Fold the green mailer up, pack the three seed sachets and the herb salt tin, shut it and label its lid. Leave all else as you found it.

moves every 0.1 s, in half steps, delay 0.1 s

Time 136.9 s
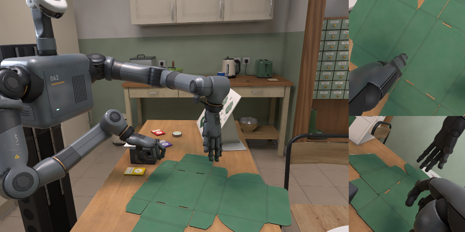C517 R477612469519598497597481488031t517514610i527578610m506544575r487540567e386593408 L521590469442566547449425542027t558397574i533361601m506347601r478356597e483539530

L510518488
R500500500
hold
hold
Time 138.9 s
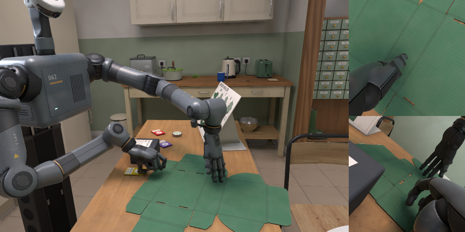C517 R477624472519598497597481487029t516516608i527579610m506544575r487540567e385594409 L521610466448574544443432546027t558397574i533361601m506345600r478356597e480547528

Rt502496503 Lm500501501
Lm500500499
R509514495 Lm500501501
R511510494t501496503 Lm500500499
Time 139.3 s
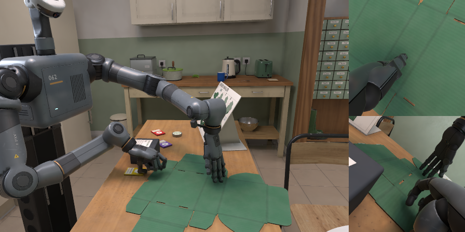C517 R477624472519598498597481487030t517515609i527579610m506544575r487540567e385594409 L521610466449574544443433547027t558397574i533360601m506347602r478356597e480547528

R511508496t501496502 Lm500501500
R509504496 Lm500500499
R499506496 Lm500499497
R485506499 Lm500499497
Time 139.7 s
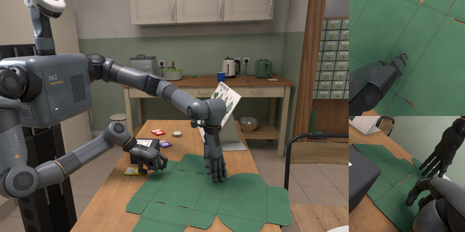C517 R478623472519598497597481487033t518512610i527579610m506544575r487540567e386594409 L522610466449574543443433547026t558397574i533360601m506348603r478356597e480547528

R475506501 L495532508m500499496
R477504500t499499500 Lm500498495
R496496500 Lm500498495
R516488498t499500499e515498499 Lm500500496
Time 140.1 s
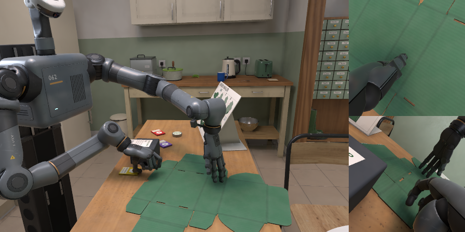C517 R472623472519598497597481487033t518512611i527579610m506544575r487540567e382594409 L521610466449574543442433547027t558397574i533360601m506346599r478356597e480547528

R533494496t499501499
R538506494t500502499 Lm500499499
R528510496
R514506497 Lm500498501
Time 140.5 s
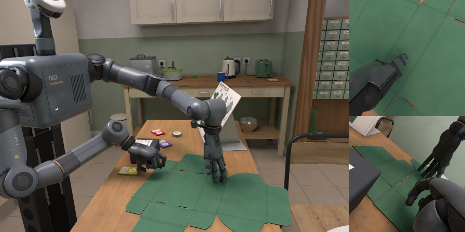C517 R478622472519598497597481487032t517513610i527579610m506544575r487540567e385594409 L522610466449574543443433547026t558397574i533360600m506348597r478356597e480548528

Lm500499501
Lm500499501
Lm500499502
hold
R509506496 Lm500500502
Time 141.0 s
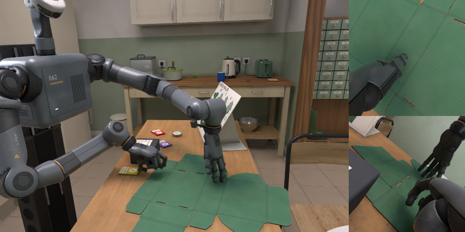C517 R478622472519598497597480487031t517514609i527579610m506544575r487540567e386594409 L522610466449574543443433547027t558397574i533360600m506347599r478356597e480548528

R511508496
R513508495
Lm500501502
R509506496 L495532508514502520500
